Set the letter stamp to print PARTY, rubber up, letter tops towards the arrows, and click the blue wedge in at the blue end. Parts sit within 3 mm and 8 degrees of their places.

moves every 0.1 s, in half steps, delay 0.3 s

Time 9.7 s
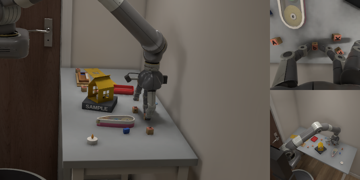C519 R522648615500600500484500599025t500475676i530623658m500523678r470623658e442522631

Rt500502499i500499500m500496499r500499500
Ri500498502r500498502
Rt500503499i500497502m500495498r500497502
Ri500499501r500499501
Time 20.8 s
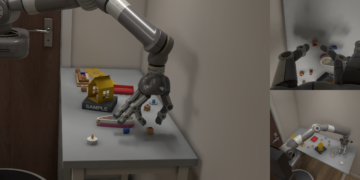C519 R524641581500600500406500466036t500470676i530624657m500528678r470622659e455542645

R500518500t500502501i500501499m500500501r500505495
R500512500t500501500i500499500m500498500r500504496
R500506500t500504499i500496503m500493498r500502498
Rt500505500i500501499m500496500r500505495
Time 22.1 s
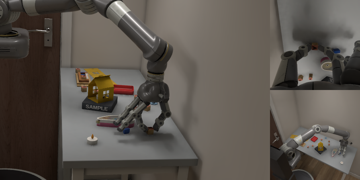C519 R524647581500600500406500466019t500477675i530623658m500519677r470620661e456545645

R460462577501452502500t500502500r500501499
R454480589501442502500i500495504m500497499r500502498
R454492593502440504500i500498501m500497499
R453492596502440504500i500501499m500498499r500500499
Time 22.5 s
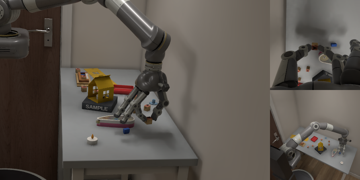C519 R521638587501600500412501453019t500477676i530613666m500519678r470613667e454534652

R453492596502440504500i500503498r500498501
R452494594502442504500t500501499i500504498r500499501
R454496593502442504500i500503498r500501500
R455496595500440504500r500501499
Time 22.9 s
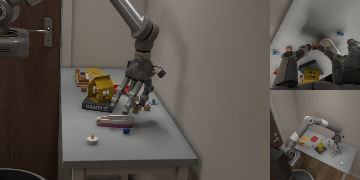C519 R511635608500600501441501419019t500477676i530609668m500519678r470614666e447516664

R453496596499442503500i500501499r500501499
R453498596501442502500
R455498595502442504500
R455500595500442504500i500501499r500501499
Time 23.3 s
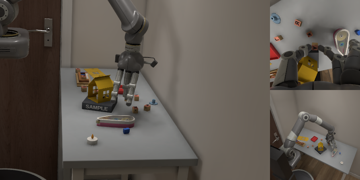C519 R500634629498600500484500401020t500477675i530613666m500519678r470614666e437504673

R453500596500444504500
R451500595499444503500
R450500593501444502500
R447500592501444502500
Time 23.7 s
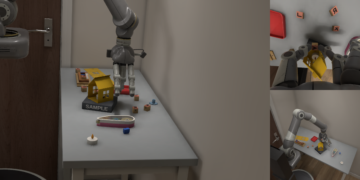C519 R490633650497600499529500404020t500477675i530614665m500519678r470614665e428495679

R442500590501444502500
R439500589503444501500
R439500589504444500500
R437500588503446501500
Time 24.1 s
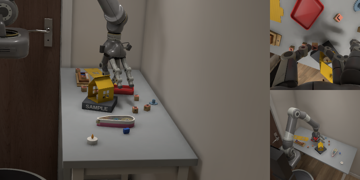C519 R479633671497600497567500426020t500477675i530615665m500519678r470615665e418489685

R436500586502446499500
R436500586504446500500
R437500583504448500500
R443502578503450501500
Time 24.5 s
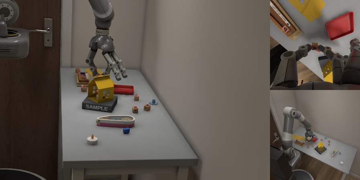C519 R465633691499600497592500461020t500477675i530615665m500519678r470615665e409484688

R451508566503458501500
R464514551503468501500
R480518529503482501500
R492520510
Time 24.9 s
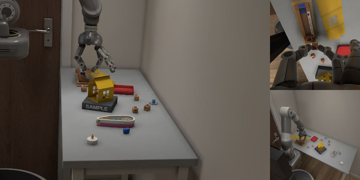C519 R451634709500600499600500502020t500477675i530615665m500519678r470615665e402481691

R496514502501498502500
R500506500
hold
R500502500
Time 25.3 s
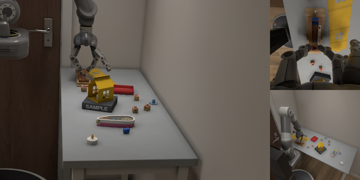C519 R446637717500600500598500518020t500477675i530615665m500519678r470615665e403482694

hold
hold
hold
R502502499
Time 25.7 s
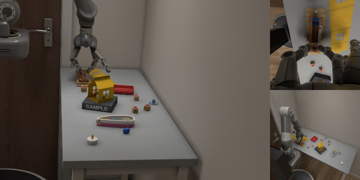C519 R446638717499600500598501518020t500477675i530615665m500519678r470615665e404483694

R502506499
R499508498500498500500
R499510498
R499510498
R502510499
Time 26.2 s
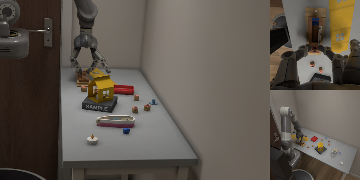C519 R446639717499600500598501519020t500477675i530615665m500519678r470615665e404483695

R502510499
R501508497
R499508498
R499508498
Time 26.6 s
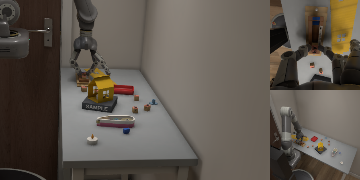C519 R446642717499600500598501519020t500477675i530615665m500519677r470615665e406484695

R500506500499498498500
hold
R500500500500500500500
hold
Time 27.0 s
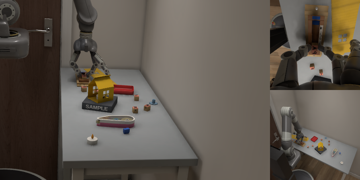C519 R446644716499600500598501519020t500476675i530615665m500519677r470615665e408485696

hold
Rt500501500m500499500
Rt500501500m500500501
Rt500498500m500502500
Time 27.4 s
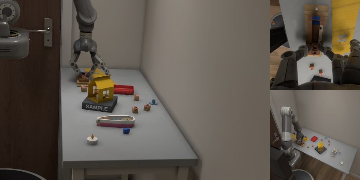C519 R446644716500600500598500520020t500476675i530615665m500519677r470615665e408486697

Rt500497500m500503500
Rt500495500m500505500
hold
Rt500498500m500504500
Rm500503500
R501490497t500498500i500504497m500506500r500504497
R503472497500502500500i500507495r500507495
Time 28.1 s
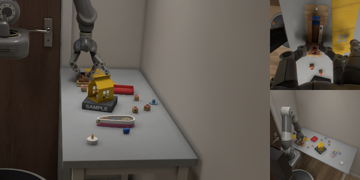C519 R446644716500600500598500520028t500472676i530615665m500523677r470615665e408486696

R518464481500516500500i500508494m500503500r500508494
R542468457500538500500i500506495r500506495
R562480439500554500500t500499500
R569492429500560500500i500502498r500502498
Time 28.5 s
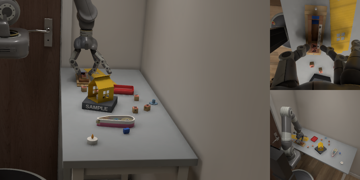C519 R447640716500600500598500518035t500470676i530620661m500528677r470620661e406484695

R573500428500562500500
R572500426500562500500i500501499
R572500426500562500500
R572500426500562500500
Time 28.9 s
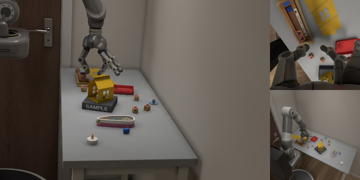C519 R460636702500600500597500476036t500470676i530624657m500529677r470624657e407483690

R573500428499562498500
R573500428499562498500
R573500428499560498500
R573500428499562498500
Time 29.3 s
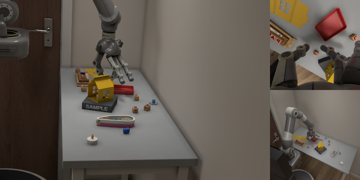C519 R477636685499600501574501433036t500469676i530624657m500529677r470624657e416488688

R571500428500562500500
R570498427500560500500
R572500426499562498500
R573500428499562498500
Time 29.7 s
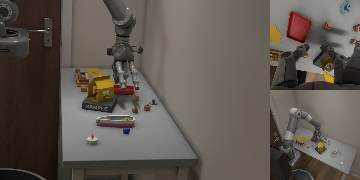C519 R493636669500600501534501406036t500469676i530624657m500529677r470624657e426495687

R572500430499560498500
R569500429499558498500
R562504437499552498500
R549512449499544498500
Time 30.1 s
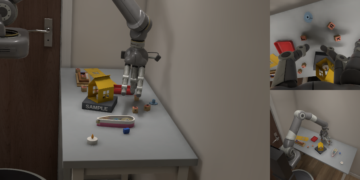C519 R509636653499600501486501401036t500469676i530624657m500529677r470624657e436505685

R533518465499530498500
R517520484499514498500
R506516493
R502508499
